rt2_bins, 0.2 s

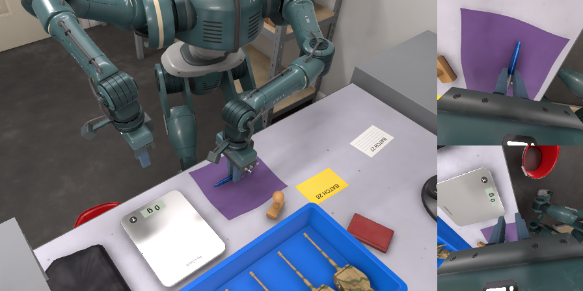R 441 -357 149, -4 14 -99, -98 -22 1, 22. L 468 -128 26, 0 1 -100, -97 -24 0, 12. Base. Camera 1103 -454 846, -65 28 -71, 37 93 3

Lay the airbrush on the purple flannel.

0 128 128 128 128 128 128 204 127 127 120 128 128 128 196 128 128 128
